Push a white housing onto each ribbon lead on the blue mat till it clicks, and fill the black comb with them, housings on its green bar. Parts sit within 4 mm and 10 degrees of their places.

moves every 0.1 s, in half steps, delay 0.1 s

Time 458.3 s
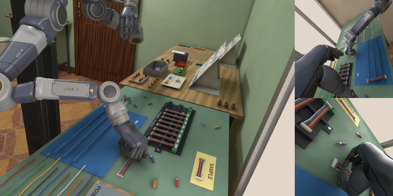C525 R502622382493598481593500463003t518534606i518558608m507545562r490543556l478542551e406568377 L479542485501597474495526597096t515512623i521394624m504394625r487393622l472396602e489553578

hold
R500498503
R499496504
hold
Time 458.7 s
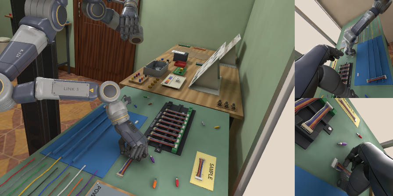C525 R502622383493598481593500463003t518534606i518558608m507545562r490543556l478542551e406569377 L479542485501597474495526597096t515512623i521394624m504394625r487393622l472396602e489553578

R499498502
R499498502
R500498503
R499498504
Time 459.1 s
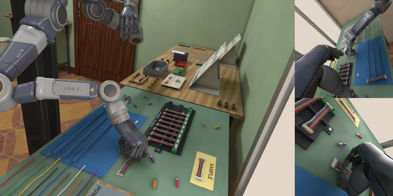C525 R502621383493598481593500462003t518534606i518558608m507545562r490543556l478542551e406569377 L479542485501597474495526597096t515512623i521394624m504394625r487393622l472396602e489553578

hold
R500498503
R500498503
hold
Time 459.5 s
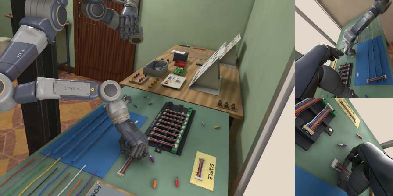C525 R502621384493598481593500462003t518534606i518558608m507545562r490543556l478542551e406569377 L479542485501597474495526597096t515512623i521394624m504394625r487393622l472396602e489553578

R499498504
hold
R500500503
hold
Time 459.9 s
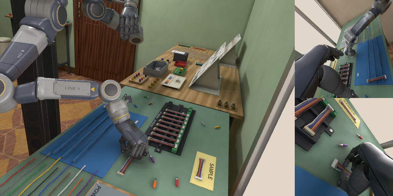C525 R502621384493598481593500462003t518534606i518558608m507545562r490543556l478542551e407569377 L479542485501597474495526597096t515512623i521394624m504394625r487393622l472396602e489553578

hold
hold
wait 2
R497498503
hold
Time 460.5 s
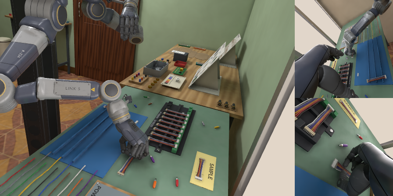C525 R502621384493598481593500462003t518534606i518558608m507545562r490543556l478542551e407569377 L479542485501597474495526597096t515512623i521394624m504394625r487393622l472396602e489553578

hold
hold
R502498510
R505498519501498498500
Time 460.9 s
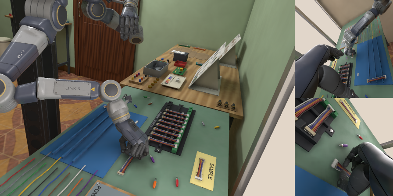C525 R502621385493598481593500462003t518534606i518558608m507545562r490543556l478542551e407570377 L479542485501597474495526597096t515512623i521394624m504394625r487393622l472396602e489553578

R506498524
R506500524501498498500
R506500524e514504502
R506498524501500498500
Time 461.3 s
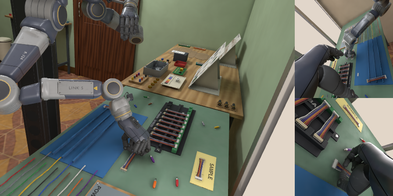C525 R504622390494598482593499464003t518534606i518558608m507545562r490543556l478542551e410571378 L479542485501597474495526597096t515512623i521394624m504394625r487393622l472396602e489553578

R506498524503498497500
R506500524
R506500524
R508498522501500498500
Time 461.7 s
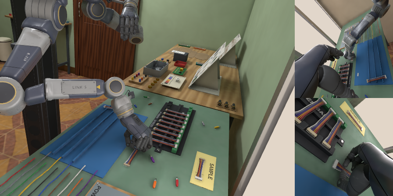C525 R506622395495598483594498465003t518534606i518558608m507545562r490543556l478542551e411572379 L479542485501597474495526597096t515512623i521394624m504394625r487393622l472396602e489553578

R506498518
R503500513503498500500
R501500506
R499498502500500500500
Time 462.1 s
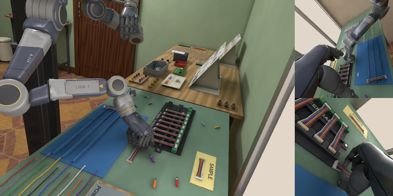C525 R507622398496599484594499465003t518534606i518558608m507545562r490543556l478542551e413574380 L479542485501597474495526597096t515512623i521394624m504394625r487393622l472396602e489553578

hold
Rt500505498i501494496
Rt500504498i501495497
Rt500501499i500498499
Rt500499500i500501501
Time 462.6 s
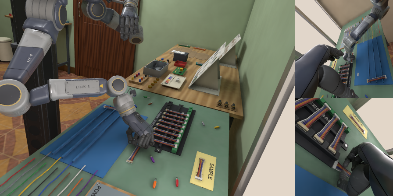C525 R507621398496599484594498465003t518533607i518558608m507545562r490543556l478542551e414574380 L479542485501597474495526597096t515512623i521394624m504394625r487393622l472396602e489553578

Rt500498500i500503500
hold
Rt500499500i500503500m500499504r500500503l500499503
R497500500501500498500t500501500m500499506r500499504
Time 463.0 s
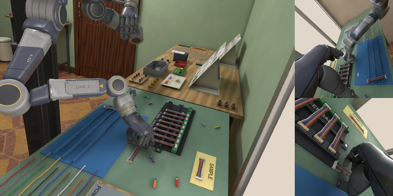C525 R507621398496599484594498465006t518532607i518560608m507545563r490543556l478542551e414574380 L479542485501597474495526597096t515512623i521394624m504394625r487393622l472396602e489553578

R497500500509500495500m500500506r500498507l501498506
R498502499519500493500m499500506
R498502496521500494500m499499505r499500503l500500503
R497502495516500493500m500499504r500500502l500500502
